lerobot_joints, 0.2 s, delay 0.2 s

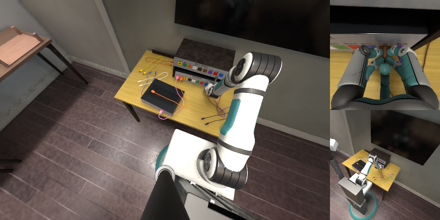R joints -6 53 108 4 -28 142, 712 57 812, 72 4 -70, -53 -62 -58, 19, tips 0 -22 147, 21 -7 147, 7 6 143, 12 -17 93, -8 -5 143. Torso joints 714. Base. Camera 0 210 1637, 39 16 -91, 37 -93 0
{"j1.pos": -5.7, "j2.pos": 53.5, "j3.pos": 108.1, "j4.pos": 4.3, "j5.pos": -27.6, "j6.pos": 142.1, "grip.pos": 12, "thumb_x.pos": 0.0, "thumb_y.pos": -22.5, "thumb_z.pos": 146.8, "index_x.pos": 21.5, "index_y.pos": -7.5, "index_z.pos": 146.8, "middle_x.pos": 7.0, "middle_y.pos": 6.0, "middle_z.pos": 142.7, "ring_x.pos": 12.2, "ring_y.pos": -17.0, "ring_z.pos": 93.1, "little_x.pos": -8.4, "little_y.pos": -4.7, "little_z.pos": 143.3, "t1.pos": 713.6, "forward.pos": 0.0, "left.pos": 0.0, "turn_left.pos": 0.0}

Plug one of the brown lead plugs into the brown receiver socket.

{"j1.pos": -5.7, "j2.pos": 53.4, "j3.pos": 108.2, "j4.pos": 4.3, "j5.pos": -27.7, "j6.pos": 142.2, "grip.pos": 16, "thumb_x.pos": 0.0, "thumb_y.pos": -22.9, "thumb_z.pos": 146.1, "index_x.pos": 21.2, "index_y.pos": -7.3, "index_z.pos": 146.7, "middle_x.pos": 11.5, "middle_y.pos": 14.3, "middle_z.pos": 145.5, "ring_x.pos": 12.0, "ring_y.pos": -16.7, "ring_z.pos": 93.6, "little_x.pos": -17.3, "little_y.pos": -6.7, "little_z.pos": 145.5, "t1.pos": 713.6, "forward.pos": -0.2, "left.pos": 0.0, "turn_left.pos": 0.0}
